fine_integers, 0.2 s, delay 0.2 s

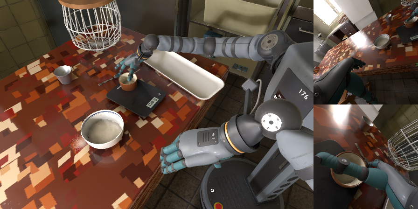R 507 -457 773, -9 0 -100, 82 -57 -8, 96, tips 122 1 31, 23 125 114, 5 153 102, -17 145 98, -38 123 85. L 429 110 992, 0 0 -100, -94 34 0, 96, tips 15 12 123, 21 -106 124, 4 -106 125, -13 -107 122, -28 -104 102. Camera 551 318 1443, -13 -65 -75, -98 19 0
50684,-45660,77338,-27429,-14321,1277,9600,12187,57,3138,2333,12497,11437,465,15299,10220,-1730,14461,9755,-3842,12258,8526,42923,11044,99230,-18041,25679,-57,9600,1504,1197,12309,2111,-10564,12424,396,-10618,12530,-1256,-10692,12153,-2816,-10436,10223

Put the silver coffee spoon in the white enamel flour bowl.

48887,-47032,77243,-27039,-14992,1451,9570,12173,28,3151,2661,12633,11374,466,15301,10216,-1721,14484,9805,-3847,12267,8514,42945,11050,99213,-18045,25681,-55,9600,1503,1197,12309,2112,-10564,12424,396,-10617,12530,-1256,-10692,12153,-2816,-10435,10223
